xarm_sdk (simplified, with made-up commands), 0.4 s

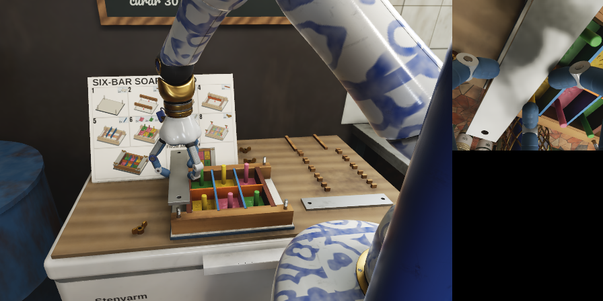R 422 325 965, 0 -1 -100, 1 -100 1, 48, tips 0 -38 138, 23 17 132, -24 17 134. Base. Camera -184 301 1336, 88 -11 -46, -12 -99 1
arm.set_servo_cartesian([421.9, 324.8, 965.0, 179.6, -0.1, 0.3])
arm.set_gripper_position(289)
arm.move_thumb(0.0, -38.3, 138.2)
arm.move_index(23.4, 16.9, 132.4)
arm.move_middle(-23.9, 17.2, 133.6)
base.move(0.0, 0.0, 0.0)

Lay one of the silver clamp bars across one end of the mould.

arm.set_servo_cartesian([422.3, 325.0, 954.7, 179.9, -0.1, 0.2])
arm.set_gripper_position(201)
arm.move_thumb(0.0, -29.4, 135.2)
arm.move_index(21.0, 12.3, 130.6)
arm.move_middle(-21.9, 11.3, 131.6)
base.move(-0.1, 0.1, 0.0)
